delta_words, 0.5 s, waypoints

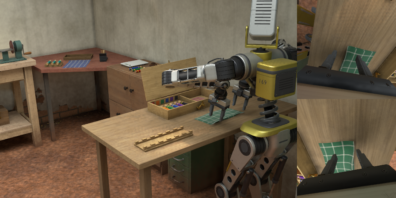R 510 784 2124, -16 98 13, 70 20 -69, 60. L 346 782 1961, -13 98 17, -69 -21 69, 60. Base. Camera 833, -1 32 95, 100 4 0

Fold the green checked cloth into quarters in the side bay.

R left 86 up 16 away 31 tipnear 10 ccw 38 tipright 1 close 1 L right 51 up 15 away 16 tipaway 5 ccw 35 tipright 9 close 1 B500500500
